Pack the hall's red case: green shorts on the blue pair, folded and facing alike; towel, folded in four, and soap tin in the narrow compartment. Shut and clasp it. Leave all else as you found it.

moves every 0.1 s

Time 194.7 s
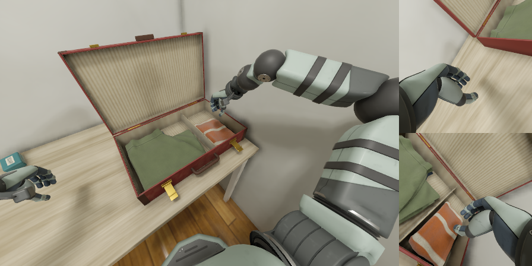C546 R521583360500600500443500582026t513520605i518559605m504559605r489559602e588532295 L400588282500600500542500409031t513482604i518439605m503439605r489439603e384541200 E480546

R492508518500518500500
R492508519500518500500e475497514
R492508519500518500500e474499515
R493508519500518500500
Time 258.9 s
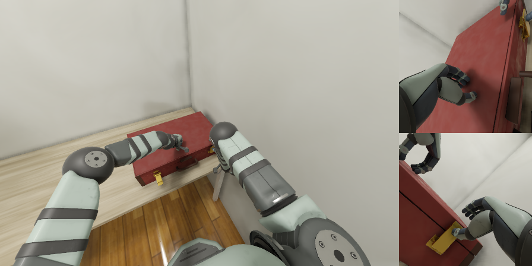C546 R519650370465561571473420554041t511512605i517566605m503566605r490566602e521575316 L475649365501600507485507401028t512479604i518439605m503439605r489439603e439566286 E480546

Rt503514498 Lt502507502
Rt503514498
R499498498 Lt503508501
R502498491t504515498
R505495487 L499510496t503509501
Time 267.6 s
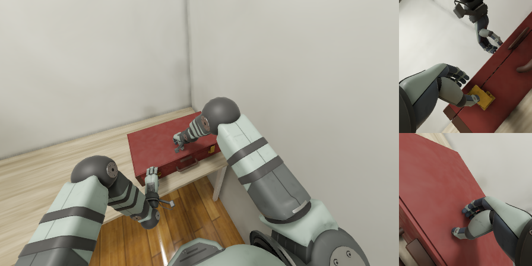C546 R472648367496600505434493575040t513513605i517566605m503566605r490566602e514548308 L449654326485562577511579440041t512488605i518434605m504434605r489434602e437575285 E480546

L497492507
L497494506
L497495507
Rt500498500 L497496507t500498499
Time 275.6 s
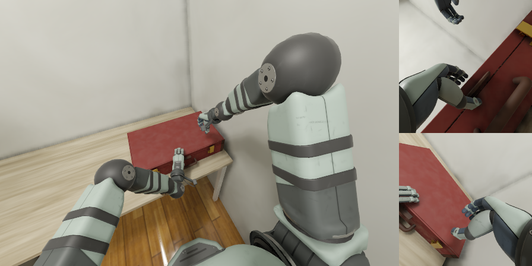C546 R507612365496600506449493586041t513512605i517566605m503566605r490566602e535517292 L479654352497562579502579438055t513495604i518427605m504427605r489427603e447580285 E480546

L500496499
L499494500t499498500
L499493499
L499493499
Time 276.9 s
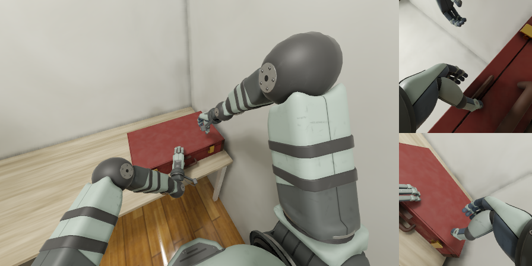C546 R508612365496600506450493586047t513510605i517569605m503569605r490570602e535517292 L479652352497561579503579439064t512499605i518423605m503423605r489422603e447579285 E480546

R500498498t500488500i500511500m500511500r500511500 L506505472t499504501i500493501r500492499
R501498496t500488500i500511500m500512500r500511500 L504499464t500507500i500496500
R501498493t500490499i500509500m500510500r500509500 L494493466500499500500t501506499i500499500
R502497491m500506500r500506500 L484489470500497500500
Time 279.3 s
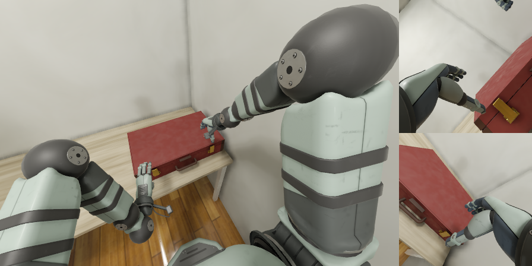C546 R512609354497600506452493588080t512493604i517585605m503585605r490586602e536511283 L451631313484562577513579440080t513507604i518414605m503415605r489414602e432556281 E480546

hold
hold
hold
hold
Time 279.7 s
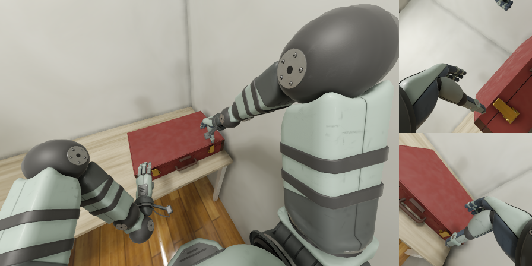C546 R512609354497600506452493588080t512493604i517585605m503585605r490586602e536511283 L451631313484562577513579440080t513507604i518414605m503415605r489414602e432556281 E480546

done
